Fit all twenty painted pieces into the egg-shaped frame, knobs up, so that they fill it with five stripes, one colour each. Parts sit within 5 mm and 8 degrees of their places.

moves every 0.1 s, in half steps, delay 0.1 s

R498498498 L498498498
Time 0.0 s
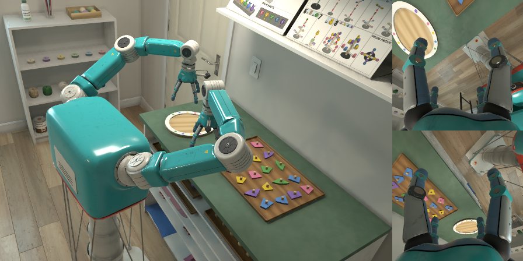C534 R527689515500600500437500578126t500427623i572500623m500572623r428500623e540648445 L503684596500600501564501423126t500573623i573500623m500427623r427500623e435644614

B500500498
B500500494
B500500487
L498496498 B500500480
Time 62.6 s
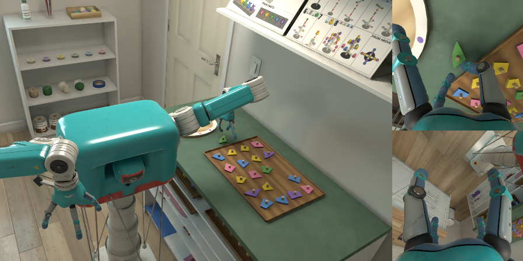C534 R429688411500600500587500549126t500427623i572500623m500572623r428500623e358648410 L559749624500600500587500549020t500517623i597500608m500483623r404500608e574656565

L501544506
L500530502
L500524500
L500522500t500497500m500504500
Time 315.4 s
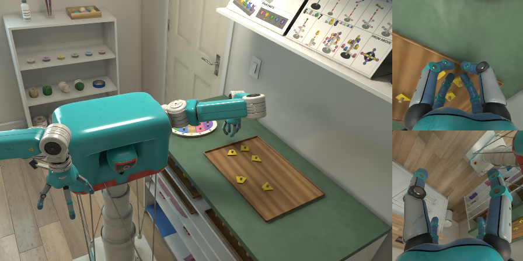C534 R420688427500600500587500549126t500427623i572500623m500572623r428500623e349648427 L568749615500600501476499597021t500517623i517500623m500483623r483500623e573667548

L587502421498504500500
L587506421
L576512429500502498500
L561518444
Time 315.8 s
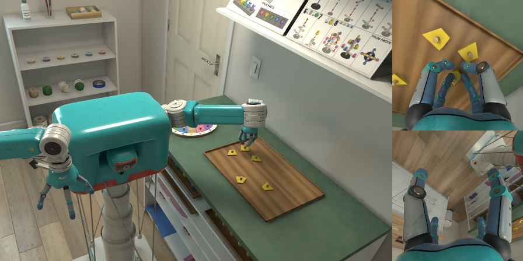C534 R420688427500600500587500549126t500427623i572500623m500572623r428500623e349648427 L588750597500600500479500598021t500517623i517500623m500483623r483500623e570668533

L544522461
L528522477
L514516487
L506510497
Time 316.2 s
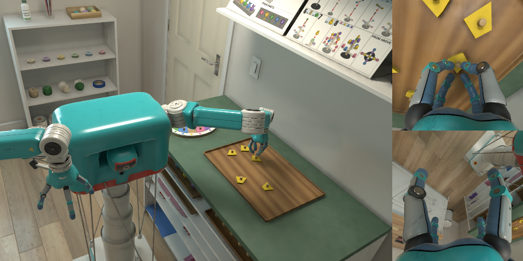C534 R420688427500600500587500549126t500427623i572500623m500572623r428500623e349648427 L598754588500600500479500598021t500517623i517500623m500483623r483500623e569672528

L502506500
hold
hold
L498498502500502500500
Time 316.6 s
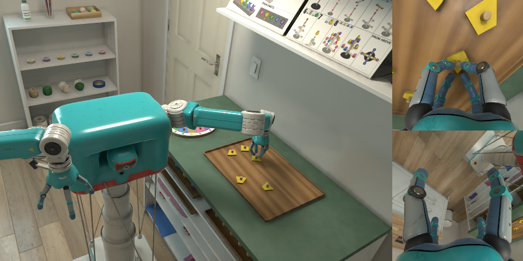C534 R420688427500600500587500549126t500427623i572500623m500572623r428500623e349648427 L599756587500600500479500598021t500517623i517500623m500483623r483500623e569673528

hold
hold
L497504505
L495510505
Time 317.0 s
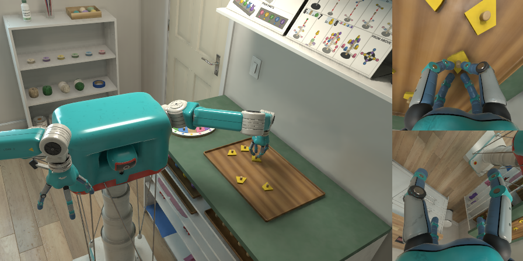C534 R420688427500600500587500549126t500427623i572500623m500572623r428500623e349648427 L599756587500600500480500598021t500517623i517500623m500483623r483500623e569673528

L497516505
L498520502t500496500i496500500m500505499r503500500
L500514502t500495500m500506499r504500500
L500506500t500495500i496500500m500506500
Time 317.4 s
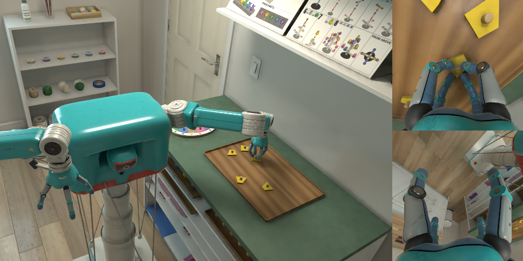C534 R420688427500600500587500549126t500427623i572500623m500572623r428500623e349648427 L598760588500600500480500598020t500516623i517500623m500483623r483500623e570675529

Lt500495500i495500500m500505500r504500500
Lt500495500i495500500m500505500r504500500
Lt500498500i495500500m500503500r505500500
Lt500501500i495500500m500500499r499500500
